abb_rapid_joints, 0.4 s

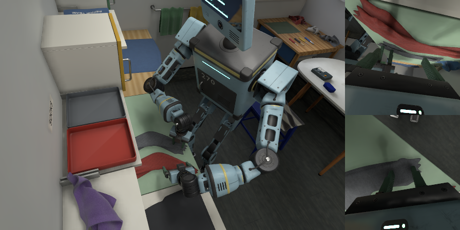R joints 69 9 -78 98 48 -98 58, 365 26 20, 0 0 -100, -39 92 0, 45. L joints 87 34 -83 68 123 -76 -97, 501 134 79, -36 -66 -66, 88 -48 0, 110. Torso joints 442. Base. Camera 910 406 1012, -51 -42 -75, -72 69 10
T_ROB_R: MoveAbsJ [69.0,8.9,-78.0,98.4,47.9,-98.3,58.5], vmax, fine, tool0;
T_ROB_R: g_MoveTo 44.9;
T_ROB_L: MoveAbsJ [86.7,34.4,-82.8,68.2,123.0,-75.7,-97.4], vmax, fine, tool0;
T_ROB_L: g_MoveTo 110.0;
Set_torso [442.4];
Set_base [0.0,0.0,0.0];

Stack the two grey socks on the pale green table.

T_ROB_R: MoveAbsJ [68.9,8.8,-78.2,98.2,47.7,-98.0,58.3], vmax, fine, tool0;
T_ROB_L: MoveAbsJ [86.7,34.4,-82.9,68.3,122.9,-75.6,-97.2], vmax, fine, tool0;
